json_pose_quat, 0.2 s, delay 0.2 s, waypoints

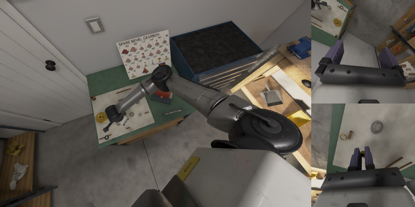R 476 8 909, 0 0 -100, 97 26 1, 12. L 487 395 1433, 0 0 -100, 0 100 0, 94. Base. Head -45 68. Camera 200 -40 1627, 26 -26 -93, -71 -71 0
{"right": {"position": [0.476, 0.008, 0.909], "rotation": [0.001, 0.608, 0.794, 0.003], "gripper": 0.012}, "left": {"position": [0.487, 0.395, 1.433], "rotation": [0.000, 0.000, 1.000, 0.000], "gripper": 0.094}, "base": [0.000, 0.000, 0.000], "head": [-0.784, 1.187]}

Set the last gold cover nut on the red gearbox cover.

{"right": {"position": [0.477, -0.088, 0.942], "rotation": [-0.004, 0.546, 0.838, -0.001], "gripper": 0.007}, "left": {"position": [0.486, 0.395, 1.433]}}
